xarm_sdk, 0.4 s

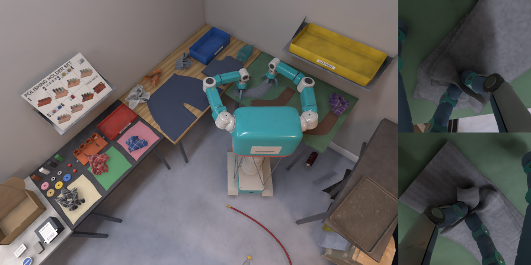R 580 -123 820, 1 -1 -100, -79 61 -1, 1, tips 0 -5 123, 76 0 122, 0 9 123, -80 0 120. L 483 123 818, 0 1 -100, -11 -99 -1, 1, tips 0 4 124, 75 0 122, 0 -10 124, -85 0 118. Base. Camera -681 310 2350, 45 9 -89, 4 -100 -8
right.set_servo_cartesian([580.1, -122.6, 819.9, -179.3, -0.2, -127.8])
right.set_gripper_position(6)
right.move_thumb(0.0, -4.9, 123.3)
right.move_index(75.6, 0.0, 121.6)
right.move_middle(0.0, 9.3, 123.4)
right.move_ring(-79.6, 0.0, 120.4)
left.set_servo_cartesian([482.6, 122.8, 817.9, -179.3, -0.1, -6.4])
left.set_gripper_position(4)
left.move_thumb(0.0, 4.2, 123.5)
left.move_index(74.9, 0.0, 121.5)
left.move_middle(0.0, -9.8, 123.7)
left.move_ring(-84.9, 0.0, 117.6)
base.move(0.0, 0.0, 0.0)

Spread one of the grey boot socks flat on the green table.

right.set_servo_cartesian([582.6, -124.6, 820.3, -179.2, -0.2, -127.8])
right.set_gripper_position(270)
right.move_thumb(0.0, -29.9, 123.1)
right.move_index(92.8, 0.0, 111.7)
right.move_middle(0.0, 30.9, 123.0)
right.move_ring(-94.5, 0.0, 110.4)
left.set_servo_cartesian([483.6, 125.8, 817.3, -179.3, -0.1, -6.3])
left.set_gripper_position(253)
left.move_thumb(0.0, 26.2, 123.1)
left.move_index(91.6, 0.0, 112.4)
left.move_middle(0.0, -30.2, 123.1)
left.move_ring(-94.8, 0.0, 109.7)
base.move(-0.3, 0.0, 0.0)
